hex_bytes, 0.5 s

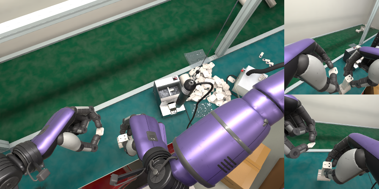R -65 840 126, -38 93 0, 2 1 100, 22, tips 27 56 217, 42 106 219, 11 103 218, -18 74 100, -38 72 91. L -167 776 142, 64 77 1, 1 0 -100, 10, tips 28 -54 196, 31 -103 199, 11 -78 112, -17 -74 101, -38 -72 91. Camera 1056, 0 94 35, 100 0 0

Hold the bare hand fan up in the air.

7AC6A49F38E47BD680F568008008008008008008008008008008008008008008006DE81D67086072875EFFF800800800800800800800800800800800800800800800
